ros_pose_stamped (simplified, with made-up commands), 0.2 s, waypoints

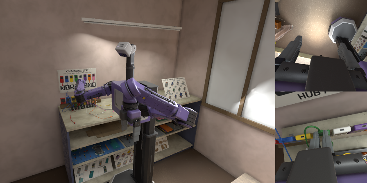R 251 -803 142, 1 -64 -77, -100 2 -2, 11. L 308 462 349, 0 0 -100, 0 -100 0, 94. Base. Camera 635 1026 753, -51 -80 -30, -85 53 4
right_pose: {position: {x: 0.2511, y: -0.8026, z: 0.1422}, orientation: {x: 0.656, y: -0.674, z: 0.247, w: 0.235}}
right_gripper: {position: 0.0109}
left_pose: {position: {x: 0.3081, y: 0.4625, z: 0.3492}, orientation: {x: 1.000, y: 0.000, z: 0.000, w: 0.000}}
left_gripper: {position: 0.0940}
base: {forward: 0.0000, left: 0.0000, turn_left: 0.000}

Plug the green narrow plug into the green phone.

right_pose: {position: {x: 0.2518, y: -0.8012, z: 0.1430}, orientation: {x: 0.656, y: -0.674, z: 0.247, w: 0.235}}
right_gripper: {position: 0.0001}
left_pose: {position: {x: 0.3080, y: 0.4629, z: 0.3491}, orientation: {x: 1.000, y: 0.000, z: 0.000, w: 0.000}}
base: {forward: 0.0002, left: 0.0000, turn_left: 0.000}
